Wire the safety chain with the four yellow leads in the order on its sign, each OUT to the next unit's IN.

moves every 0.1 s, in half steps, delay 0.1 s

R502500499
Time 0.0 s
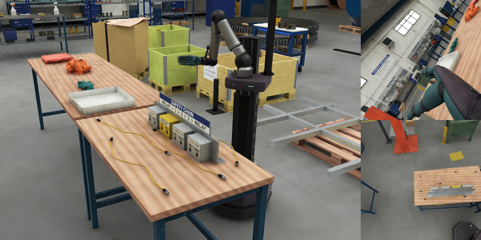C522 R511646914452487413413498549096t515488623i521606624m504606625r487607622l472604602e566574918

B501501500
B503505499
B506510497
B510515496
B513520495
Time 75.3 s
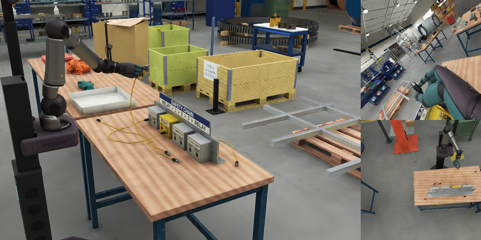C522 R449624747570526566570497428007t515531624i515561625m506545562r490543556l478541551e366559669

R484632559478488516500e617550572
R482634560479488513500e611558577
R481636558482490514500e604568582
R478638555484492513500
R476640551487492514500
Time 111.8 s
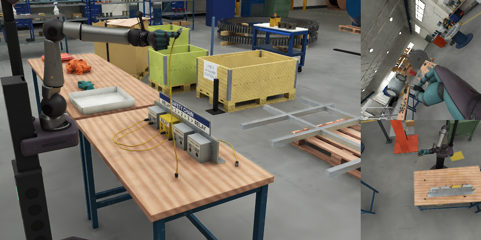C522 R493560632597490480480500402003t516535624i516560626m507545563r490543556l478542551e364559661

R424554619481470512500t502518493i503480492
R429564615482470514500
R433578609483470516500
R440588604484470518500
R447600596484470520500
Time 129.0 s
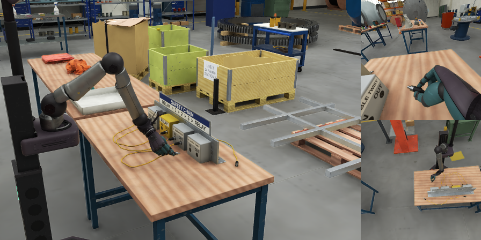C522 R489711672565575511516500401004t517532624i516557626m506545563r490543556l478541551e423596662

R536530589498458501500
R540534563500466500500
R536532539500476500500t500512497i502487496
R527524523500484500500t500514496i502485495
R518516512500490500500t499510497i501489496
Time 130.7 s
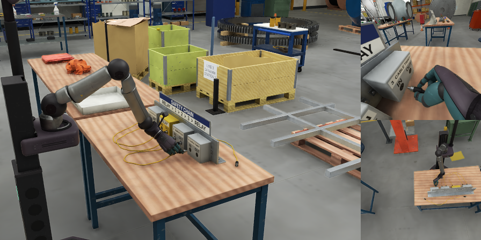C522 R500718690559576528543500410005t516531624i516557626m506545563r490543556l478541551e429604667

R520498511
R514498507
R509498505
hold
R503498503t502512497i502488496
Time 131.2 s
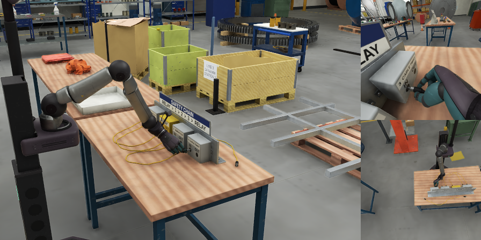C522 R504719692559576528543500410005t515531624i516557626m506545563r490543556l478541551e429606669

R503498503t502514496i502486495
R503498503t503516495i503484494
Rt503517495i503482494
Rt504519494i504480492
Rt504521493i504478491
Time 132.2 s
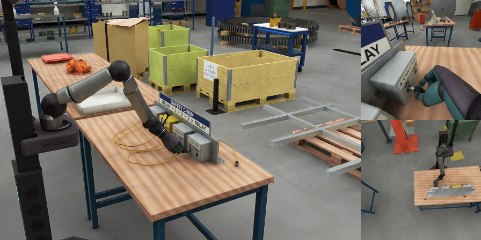C522 R504719692559576528543500410003t514533624i516557626m506545563r490543556l478541551e429606669

Rt506525490i505474487
R502498506t506526490i506472487
R507498512t506527489
R512498519
R519498525
R522498527
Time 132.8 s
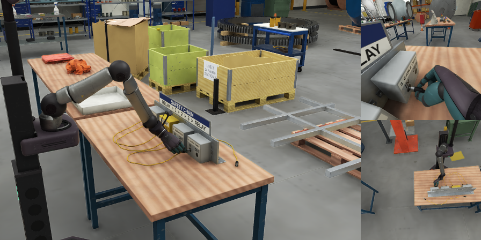C522 R505718693559576528543500410002t515534624i516557626m506545563r490543556l478541551e430606670

hold
R518498523t504525490i506471486
hold
hold
hold
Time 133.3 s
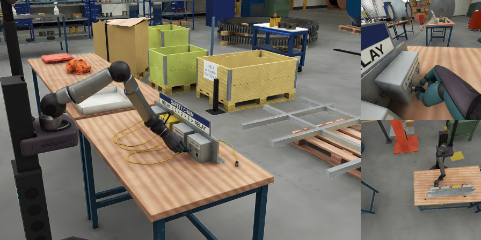C522 R506718694559576527542499409002t513535623i515559627m506545563r490543556l478541551e430607671

R507500510
R502500504
R498500496
R494500492
R494500492
hold
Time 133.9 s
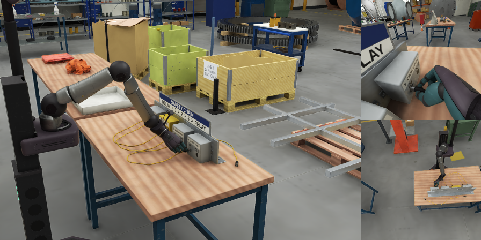C522 R506718694559576528543500410002t514535624i516558626m506545563r490543556l478541551e430607670

hold
Rt502522491i505474488
Rt501515495i503482493
Rt501513496i503484494
Rt500516494i503482493
Rt501520493i504479492
Rt501522491i504477490
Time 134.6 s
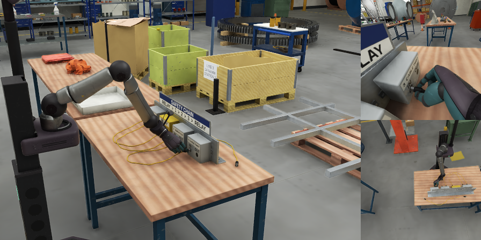C522 R506718693559576528543500410003t515533624i516558626m506545563r490543556l478541551e430606670

Rt501524490i503474488
Rt501527489i501472487
Rt501520493i501479491
Rt501507498i501493498
Rt501499500i501501500
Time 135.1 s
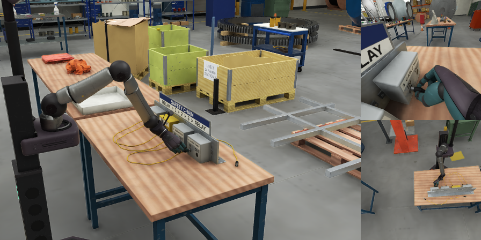C522 R506718693559576528543500410003t515533624i518557626m506545563r490543556l478541551e430606670

Rt500497500i500503500
Rt500495500i501505500
Rt500483500i500518499m500499505r500498504l500500503
Rt500486500i498517499m500498507r500499503l500499503
Rt500492500i497511499m500498508r500498507l501498506
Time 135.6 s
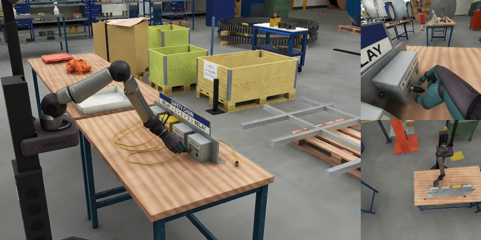C522 R506718693559576528543500410020t515522624i519570626m506544565r490542558l478541552e430606669

Ri497502499m500500506r500500504l500499503
Rm500501504r500500504l500500503
Rm500501503r500500502l500500502
Rr500500502
R497496499
R489484494500504500500r500499501l501500501
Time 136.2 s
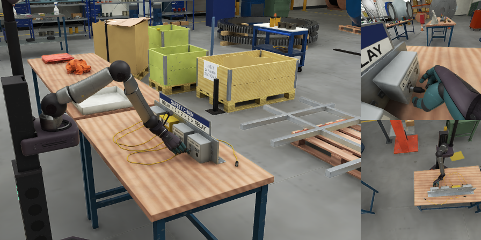C522 R506718693559576528543500410027t515518624i515576625m506543574r490541564l478540558e430606669

R478468490500510500500r500499501
R462440481500520500500
R451416477500528500500r500500501l500499501e461434490
R447392477502538499500
R448376479502544499500
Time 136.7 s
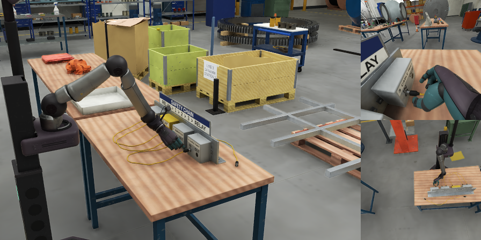C522 R501709690562576522534500406027t515518624i515576625m506543574r490540566l479539559e426600669

R457366486502548499500
R466364491501552502500
R474362496501554502500
R480362498501554502500
R481362501503554501500
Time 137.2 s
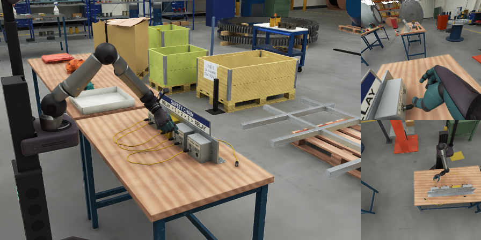C522 R494685687566575502502500400027t515518624i515576625m506543574r490540566l478539560e416586669

R483364501503552501500
R486376502502548499500
R487392499500542500500
R489414500500536500500
R491432499500528500500
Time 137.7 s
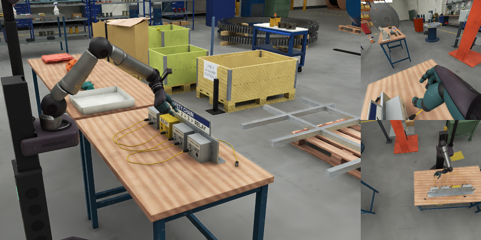C522 R491661686563575482471501404027t515518624i515576625m506543574r490540566l478539560e409580671

R495454498500518500500
R497474497
hold
hold
hold
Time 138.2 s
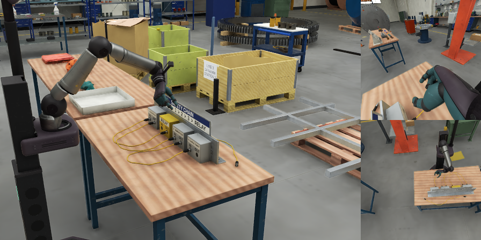C522 R490654686561576476462501408027t515518624i515576625m506543574r490540566l479539560e408580672

hold
B502499500
B509495500
B520490500
B531484500
B540478500
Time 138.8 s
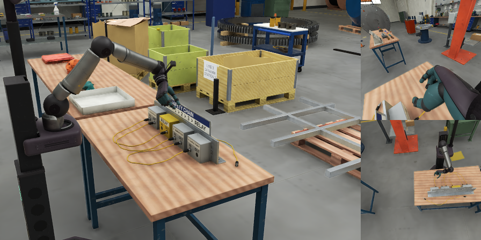C522 R495654686561575476462501408027t515518624i515576625m506543574r490540566l479539560e412580672

B547474500
B553471500
B558469499
B561467499
B561467500
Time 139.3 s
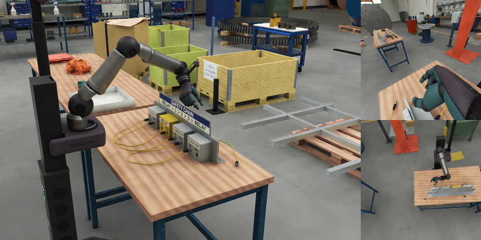C522 R526654685561575476461501408027t515518624i515576625m506543574r490540566l479539560e440580672

B560468500
B557469500
B552472500
B545475500
B537480500
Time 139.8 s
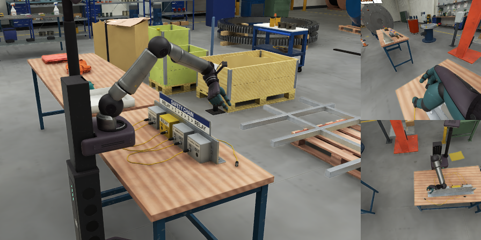C522 R560654685561576476462501408027t515518624i515576625m506543574r490540566l479539560e474579671

B528485500
B518491500
hold
hold
hold
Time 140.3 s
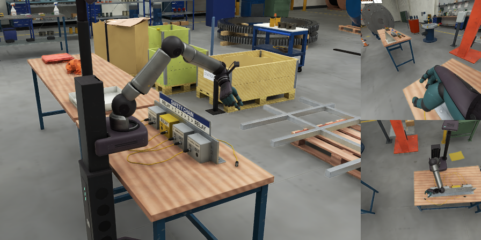C522 R572654684561576476461501408027t515518624i515576625m506543574r490540566l479539560e489579671

hold
hold
hold
hold
hold
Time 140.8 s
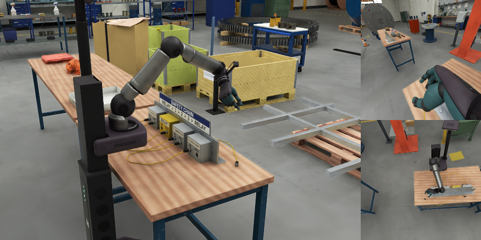C522 R571654685561576476461501408027t515518624i515576625m506543574r490540566l479539560e489580671

R497514497500504500500
R497532497500510500500
R497562499500522500500
R499586503499532503500
R503606507497540503500
R503620507497546503500
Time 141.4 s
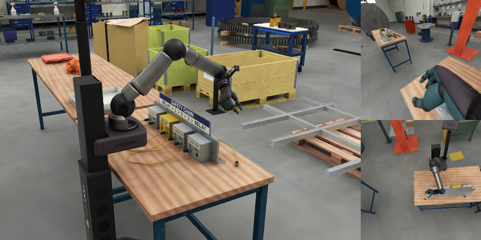C522 R571661684558576470454501411027t515518624i515576625m506543574r490540566l479539560e493584673

R500630506496548502500
R496638500498548501500
R488642492501544497500
R483644485503540497500
R480640483504538494500
